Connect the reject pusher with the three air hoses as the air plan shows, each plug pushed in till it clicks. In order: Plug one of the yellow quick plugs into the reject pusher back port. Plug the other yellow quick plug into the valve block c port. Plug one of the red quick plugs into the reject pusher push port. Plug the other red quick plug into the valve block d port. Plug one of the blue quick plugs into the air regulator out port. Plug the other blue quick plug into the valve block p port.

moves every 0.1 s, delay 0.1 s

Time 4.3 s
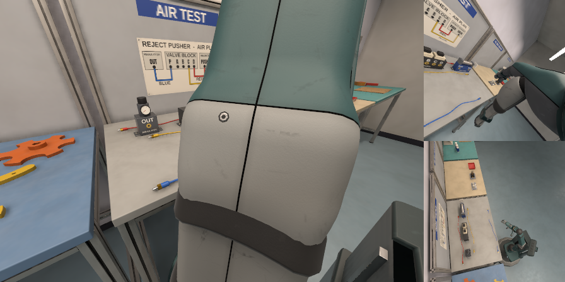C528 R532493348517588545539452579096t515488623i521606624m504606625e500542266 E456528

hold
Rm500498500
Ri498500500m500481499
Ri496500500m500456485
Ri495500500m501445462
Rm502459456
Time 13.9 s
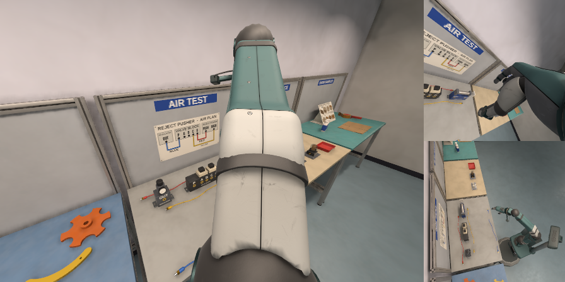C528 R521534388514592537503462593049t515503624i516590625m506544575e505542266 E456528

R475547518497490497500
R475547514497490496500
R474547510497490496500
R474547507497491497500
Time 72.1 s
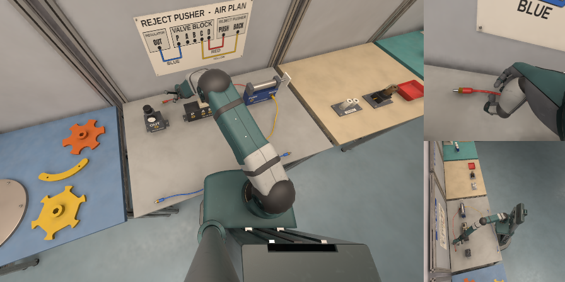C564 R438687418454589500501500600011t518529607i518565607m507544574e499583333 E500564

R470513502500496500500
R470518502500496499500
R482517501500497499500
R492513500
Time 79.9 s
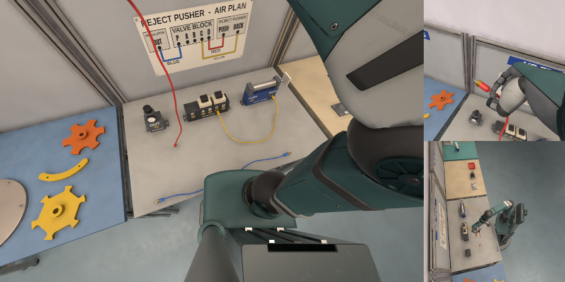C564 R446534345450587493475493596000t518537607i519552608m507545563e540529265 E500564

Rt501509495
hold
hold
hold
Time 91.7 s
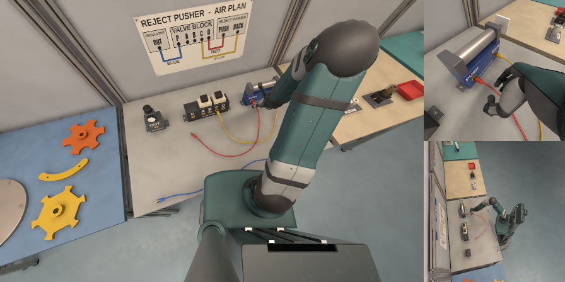C564 R558671388453583529583531547014t517527606i517568608m506544574e552545314 E500564

R467495490504492499500
R480497495502495499500
hold
hold
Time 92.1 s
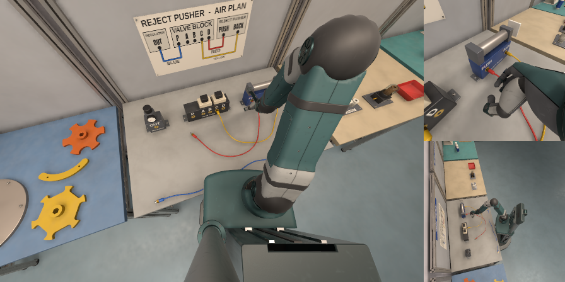C564 R548669384451583528578526557015t517526606i517568608m506544574e546542309 E500564

hold
hold
R499500500500500500500
hold
R499500500
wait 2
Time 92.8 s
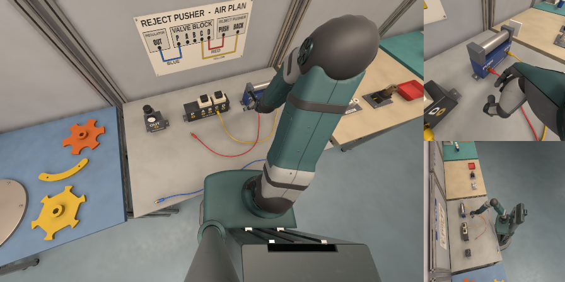C564 R547669384451583528578527557015t517526606i517568608m506544574e546542309 E500564

hold
B497500500
B487500500
B472500500
R500499498 B458500500
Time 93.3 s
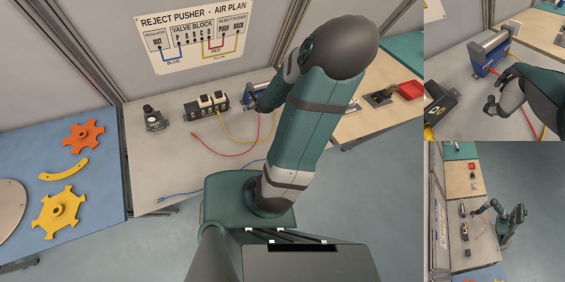C564 R547670383451583528578527557015t517526606i517568608m506544574e546542308 E500564

B447500499
B440500499
B437500499
B437500500
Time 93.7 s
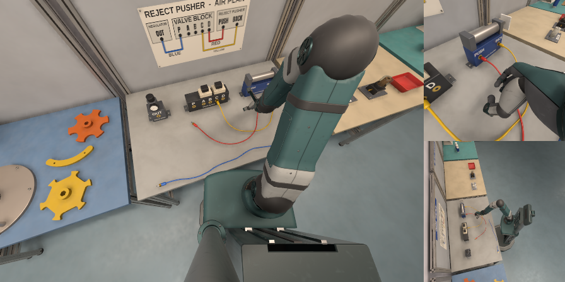C564 R547669384451583528578527557015t517526606i517568608m506544574e546542309 E500564

B442500500
B452500500
B465500499
B479500500
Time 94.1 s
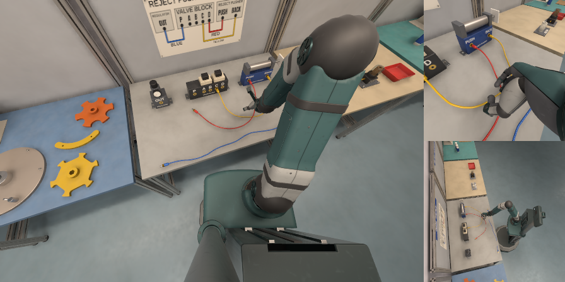C564 R547669384451582528578527557015t517526606i517568608m506544574e546542311 E500564

hold
hold
hold
hold
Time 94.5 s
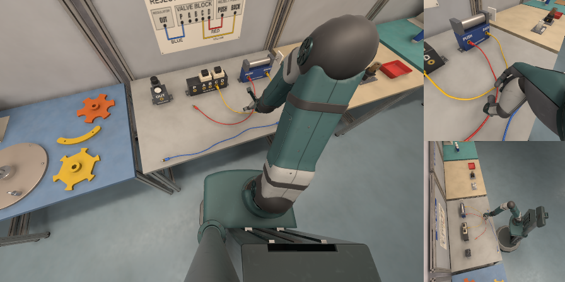C564 R547669384451583528578527557015t517526606i517568608m506544574e546542310 E500564

hold
R488502502502496499500t500501499i500498499
R474505505504492499500t500504499i501496498m500500499
R459508507506488498500t500501500i500498500m499500500
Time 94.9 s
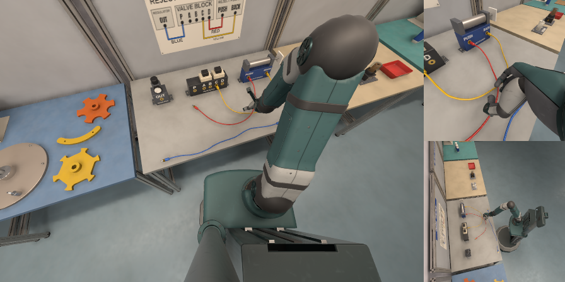C564 R545670384451582528577526558014t517527606i517567608m506544574e545542310 E500564

R449509509508486498500t500503499i500497499m500500498
R444510510509485498500t500498501i500501501m500500501
R442511510509484499500t500499501
R442512509509485499500t500499501i500501501
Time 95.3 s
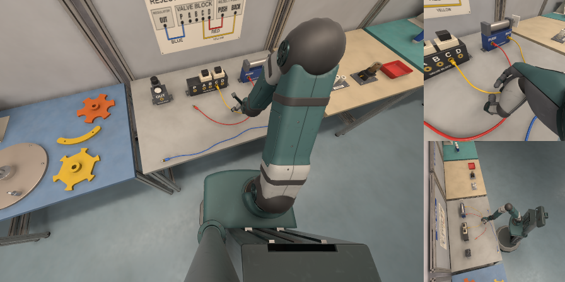C564 R527673388448581527565517574010t517529606i518565607m506544573e538546316 E500564

R442512509509485499500
R443515509509486500500
R445518509508487500500
R454519507506490500500
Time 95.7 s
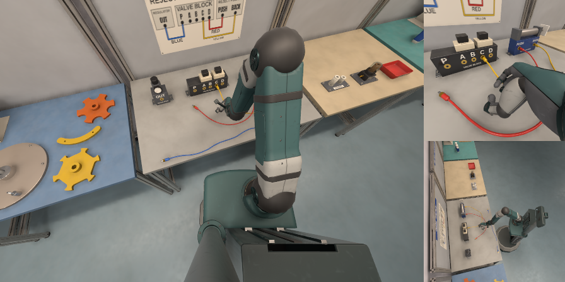C564 R504678392444579525548506587012t517528607i518566608m506543574e528553324 E500564

R464518506504492501500
R476515503502495501500
R484511502502497501500
R491505501
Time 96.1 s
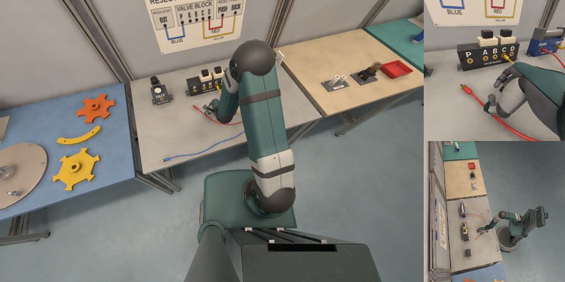C564 R489686394442578523538501593012t517528607i518566608m506543574e520562330 E500564

hold
hold
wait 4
R502500500
hold
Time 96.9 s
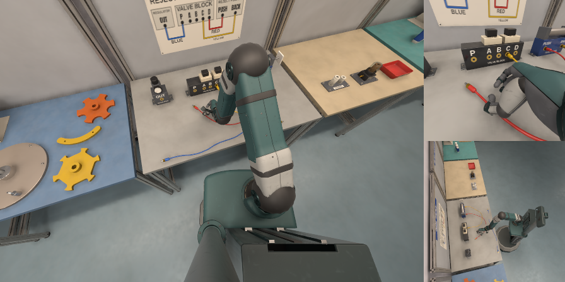C564 R487687394441577524537500593012t517528607i518566608m506543574e518564331 E500564

hold
hold
R488505506499497499500
R476510511499495498500
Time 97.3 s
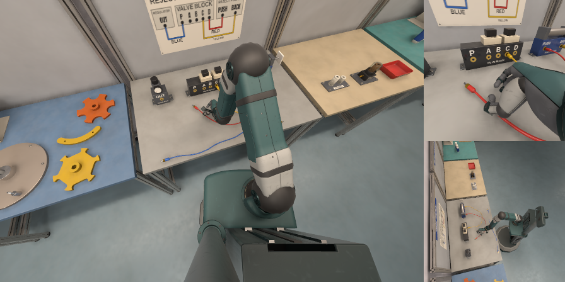C564 R487687394441577524537500593012t517528607i518566608m506543574e518564331 E500564

R473512512499495499500
R479511509500496499500
R488511505
R494511502
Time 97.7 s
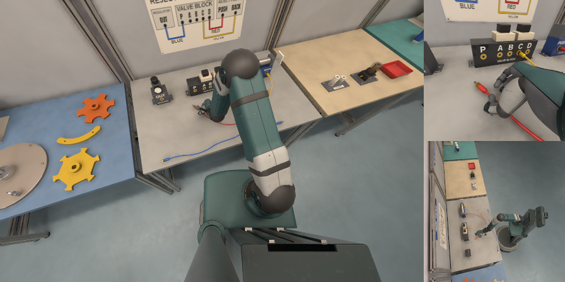C564 R478691398441579519531500595012t517528607i518566608m506543574e514569333 E500564

R498510501500500500500
R499508500
R500504500
hold
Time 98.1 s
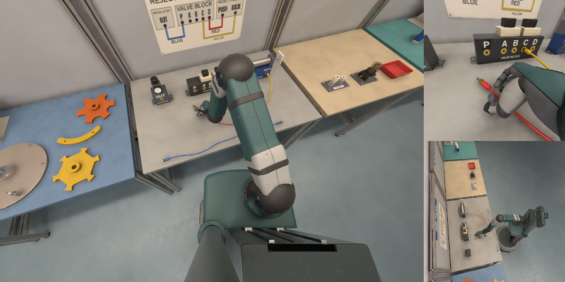C564 R477695399441579518530500595012t517528607i518566608m506543574e512573335 E500564

hold
Rt500505500i500495500
hold
R500501500i501495500
Ri501495500
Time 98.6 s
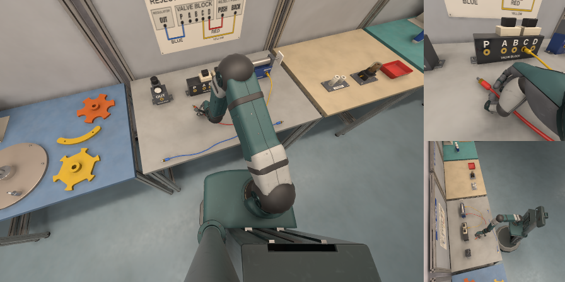C564 R477696399441579519530500595006t518532606i518562608m506543574e512573335 E500564

R500501500i501495500
Rt499498500i500495500
Rt499496500i500495500
Ri500495500
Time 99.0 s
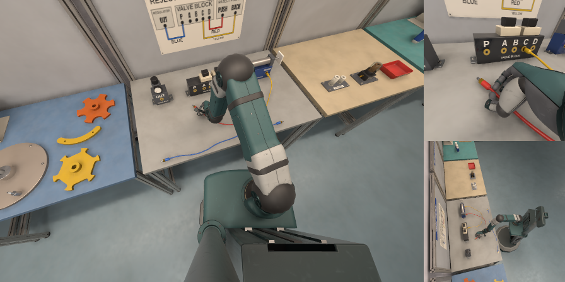C564 R477696399441579519530500595002t518533606i519556608m506543574e512573335 E500564

Ri501495500
Ri501495499
Ri501495499
Rt500503499i500497498
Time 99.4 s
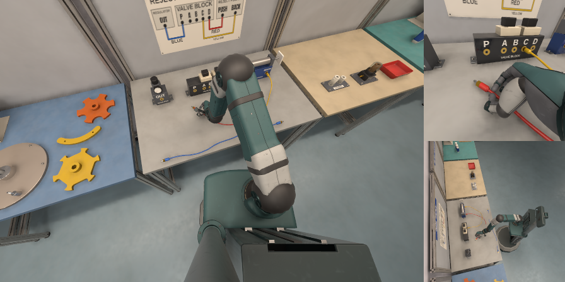C564 R477696399441579519530500595002t518530606i520551608m506543574e512573335 E500564

Rt501510496i502492494m500500497
Rt502517493i503487490
Rt502517492i504485489m500500497
Rt502516492m500500497
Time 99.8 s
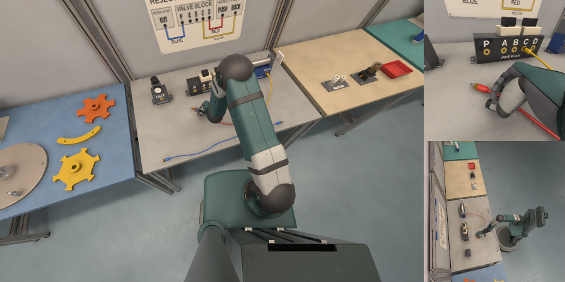C564 R477696399441579518530500595000t518534605i519550607m506544572e512573335 E500564

Rt502516491i504484488m500500497
Rm500500497
Rt502517491i504483487m500500497
Rm500500497
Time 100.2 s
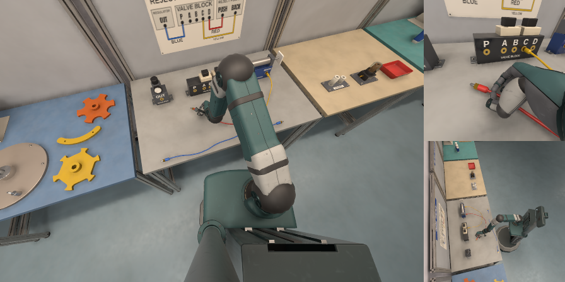C564 R477696399441579518530500595000t517535606i519550608m506544568e512573335 E500564

R500499500m500500497
R501496499m500500497
R501490499
R501484498t502514492i503486489m500501498
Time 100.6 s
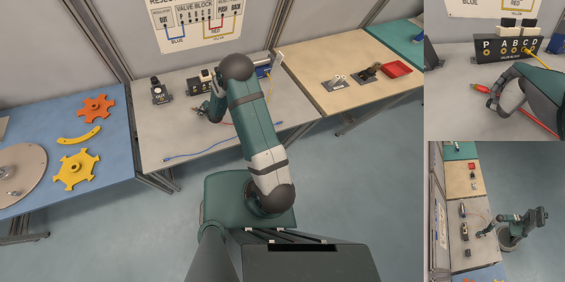C564 R477695399441579518530500595000t517535606i519549608m507544564e512572334 E500564

R505481500498502501500t501510495i502490492m500501498
R512479504496506503500t501508496i502491493
R520479508494510506500
R526478510492514507500
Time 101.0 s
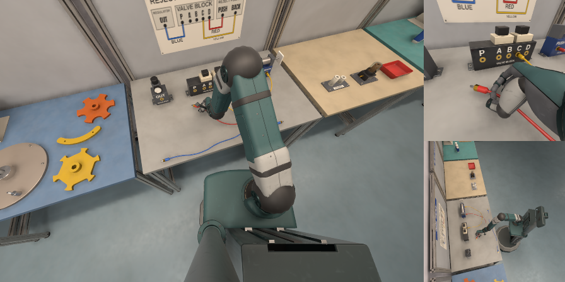C564 R480687400440578519535504593000t517535606i520550608m507545562e515566331 E500564

R530480512491515508500
R533485513492516508500t501509495i502489492
R535492514492516507500t501508496i502490493
R537497515492517507500
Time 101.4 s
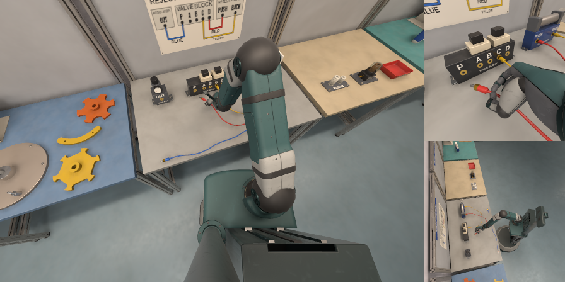C564 R492680404436573524553519582000t517535606i520550608m507545562e522559328 E500564

R537499515493517507500t501509495
R538501515493517507500t501508496
R537502516493517507500
R537504518493517508500
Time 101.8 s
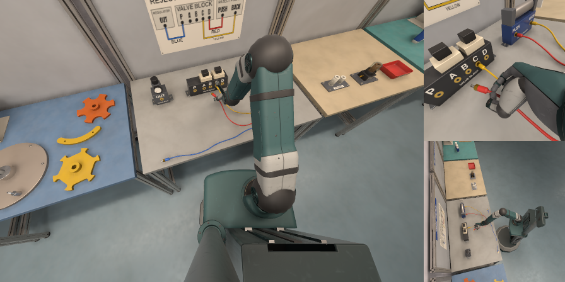C564 R506679411435569532568534565000t517535606i520550608m507545562e529559329 E500564

R534507522494517508500t501510495i502489492
R529511527494516507500t501509495
R521513528495513506500t502511494i503488491
R512512524496509504500t502513493i503487490
